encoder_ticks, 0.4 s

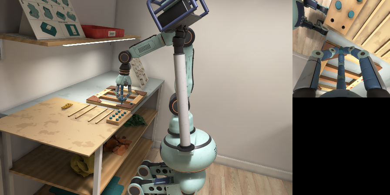R joints -8 -15 123 -1 58 10, 315 43 83, 0 1 -100, 100 -2 0, 11, tips 0 -15 147, 12 6 146, -10 6 147. Torso joints 69. Base. Camera -142 1296 534, 23 -92 -31, -95 -27 12
1955,1882,3449,2031,2712,2159,11,0,-15,147,12,6,146,-10,6,147,69,0,0,2048

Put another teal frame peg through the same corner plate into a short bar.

2041,1910,3433,2049,2699,2066,0,0,-13,146,8,5,145,-6,3,145,69,0,0,2048
